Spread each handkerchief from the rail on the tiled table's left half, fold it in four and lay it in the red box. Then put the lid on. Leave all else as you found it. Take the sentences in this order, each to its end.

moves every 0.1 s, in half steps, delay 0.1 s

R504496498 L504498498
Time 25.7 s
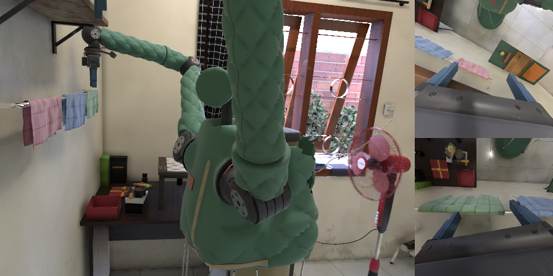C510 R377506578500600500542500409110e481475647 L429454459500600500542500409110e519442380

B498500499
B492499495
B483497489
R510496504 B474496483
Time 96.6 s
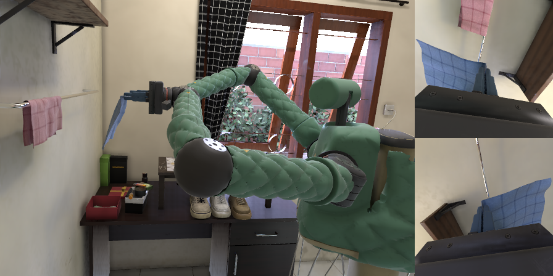C510 R425510552401500484500600500002e564480651 L432510504401500484500400500002e507534392

B505503471
B508505457
B511507445
B513508436
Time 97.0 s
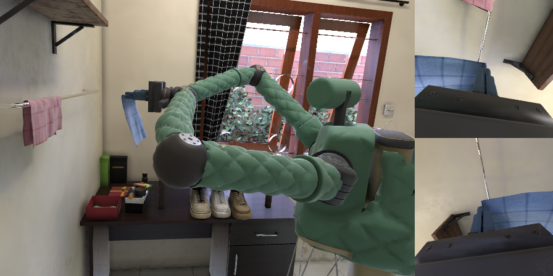C510 R426509573400500494500600500002e572480657 L429510525400500494500400500002e495534403

B514508430
B514508426
B514508427
B514508427
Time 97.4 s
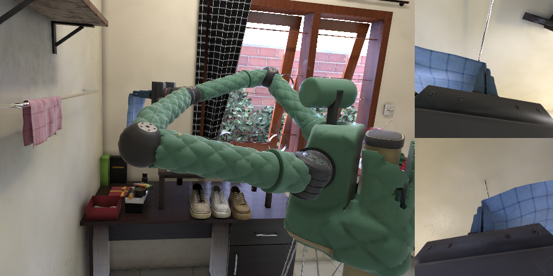C510 R434510616401500515500600500002e593480668 L426510569401500515500400500002e467534434

B513507433
B511506443
B509505454
B506504468
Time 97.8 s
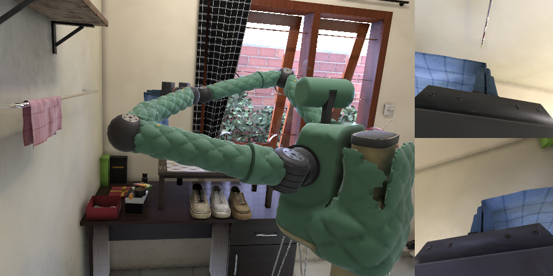C510 R449510653405500532500600500002e616480675 L433510608406500533500400500002e447534469

B503502483
hold
hold
hold
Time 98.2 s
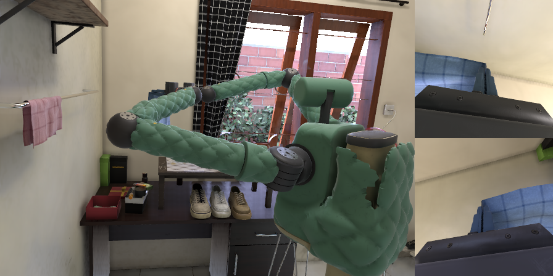C510 R454509661407500537500600500002e624479675 L436509616407500537500400500002e442534481

hold
hold
hold
hold
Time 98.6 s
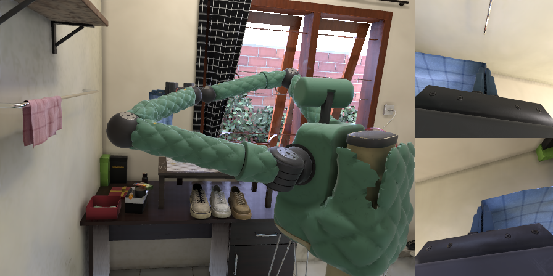C510 R453510661407500537500600500002e624480676 L436510617407500537500400500002e442534482

hold
hold
hold
hold
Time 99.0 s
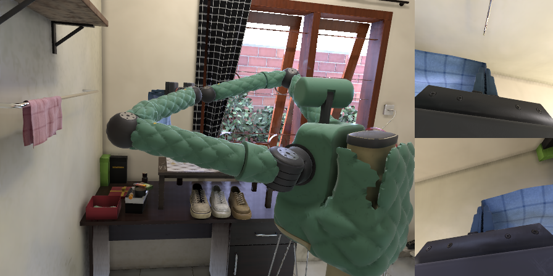C510 R453509661407500537500600500002e624480676 L436510616407500537500400500002e442534481

R509502508499504499500 L503502511499504499500
R513510515496508496500 L504510525496508496500
R519520526493514493500 L506520546493514493500
R527528539490522491500 L507528566491522492500
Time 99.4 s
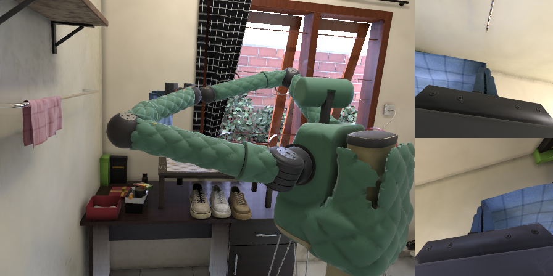C510 R455511663409503540502600498002e624479675 L436512620409502541498400502002e442534482

R533538550487528491500e487492488 L505536583487528491500
R538542557485532489500e485492486 L505544595484532488500
R541546559484534485500e483496489 L508546600484534488500
R541546559484532485500e481500494 L510544599485534486500
